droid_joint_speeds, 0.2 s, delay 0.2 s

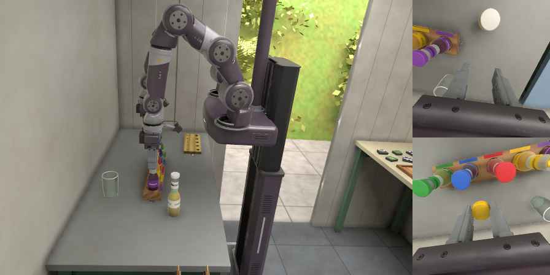R joints -13 37 12 115 -1 17 14, 402 -113 221, 0 -1 -100, 0 100 -1, 31. L joints 7 28 18 127 -1 7 -5, 340 223 226, 0 0 -100, 0 100 0, 42. Torso joints 828. Base. Camera 245 1191 744, -9 -92 -39, -99 6 8

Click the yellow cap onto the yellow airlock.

[-0.65, 0.00, 0.00, -0.06, 0.01, 0.06, 0.64, 1.00, 0.00, 0.00, 0.00, 0.00, 0.00, 0.00, 0.00, 0.55, 0.000, 0.000, 0.000, 0.00]
